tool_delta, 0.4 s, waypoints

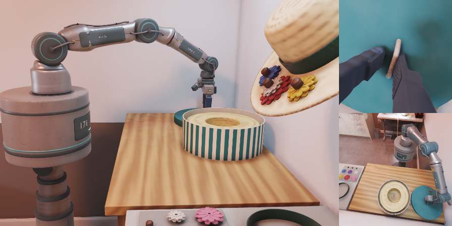R 195 417 1643, 0 100 0, -7 0 100, 20. Base. Camera 467, 0 25 97, 100 -1 0

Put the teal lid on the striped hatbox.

R500499502500499500480 B500500500
